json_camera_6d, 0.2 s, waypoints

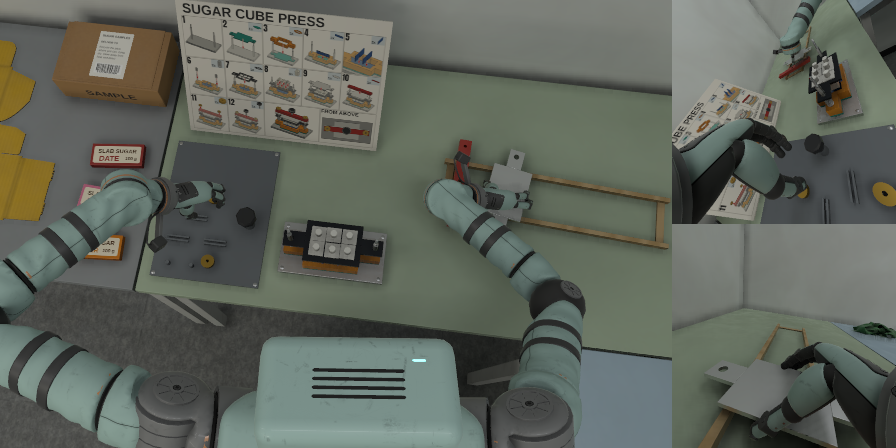R 368 -73 1292, 38 -26 89, 90 34 -28, 75, tips 12 -6 104, 18 78 105, 3 86 105. L -250 -30 1150, 0 29 96, -84 52 -16, 36, tips 13 -15 104, 20 -64 105, 5 -64 105. Base. Camera 1234, 0 -29 -96
{"right": {"position": [0.368, -0.073, 1.292], "rotation": [0.231, -0.902, -0.366, 0.896, 0.343, -0.280], "gripper": 0.075, "thumb": [0.012, -0.006, 0.104], "index": [0.018, 0.078, 0.105], "middle": [0.003, 0.086, 0.105]}, "left": {"position": [-0.250, -0.030, 1.150], "rotation": [0.540, 0.805, -0.245, -0.842, 0.515, -0.161], "gripper": 0.036, "thumb": [0.013, -0.015, 0.104], "index": [0.020, -0.064, 0.105], "middle": [0.005, -0.064, 0.105]}, "base": [0.000, 0.000, 0.000]}

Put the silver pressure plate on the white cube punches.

{"right": {"position": [0.367, -0.073, 1.290], "rotation": [0.231, -0.902, -0.366, 0.896, 0.343, -0.281], "gripper": 0.060, "thumb": [0.013, 0.028, 0.105], "index": [0.017, 0.055, 0.104], "middle": [0.004, 0.068, 0.104]}, "left": {"position": [-0.250, -0.030, 1.150], "rotation": [0.540, 0.805, -0.245, -0.842, 0.515, -0.161], "gripper": 0.037, "thumb": [0.013, -0.014, 0.104], "index": [0.020, -0.064, 0.105], "middle": [0.005, -0.064, 0.105]}, "base": [0.000, 0.000, 0.000]}
